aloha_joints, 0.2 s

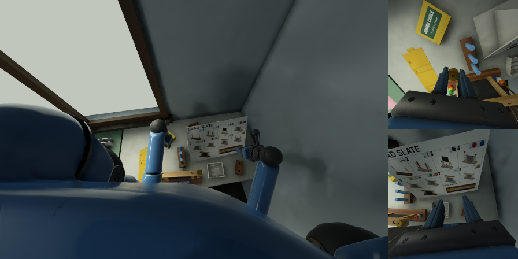R joints -2 -13 135 14 -96 156, 423 -162 303, 43 25 -87, 50 -87 0, 44. L joints 13 -10 119 0 -109 161, 359 273 204, 0 0 -100, -10 -100 0, 25. Torso joints 837. Base. Camera 96 6 966, 48 15 -86, 29 -96 -1
[0.231, -0.174, 2.076, 0.003, -1.905, 2.816, 0.27, -0.028, -0.218, 2.359, 0.237, -1.667, 2.725, 0.47, 0.837, 0.000, 0.000, 0.000]

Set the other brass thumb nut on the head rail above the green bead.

[0.231, -0.177, 2.081, 0.005, -1.906, 2.817, 0.18, -0.028, -0.222, 2.364, 0.236, -1.667, 2.725, 0.47, 0.837, -0.007, 0.033, 0.091]
